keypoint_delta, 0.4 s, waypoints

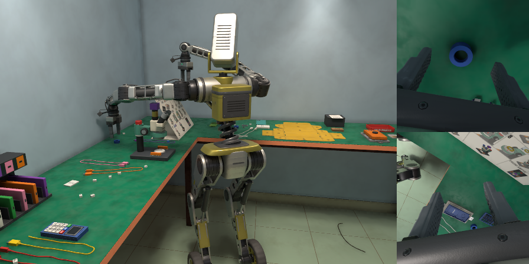R -84 172 1894, -1 100 2, -55 -2 83, 54. L -526 485 1767, 0 100 0, 21 0 98, 80. Base. Camera 540, 0 26 97, 100 1 0

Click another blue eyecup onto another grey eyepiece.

R500500499500499502499499501 L508534498493500467507500533 B500500500
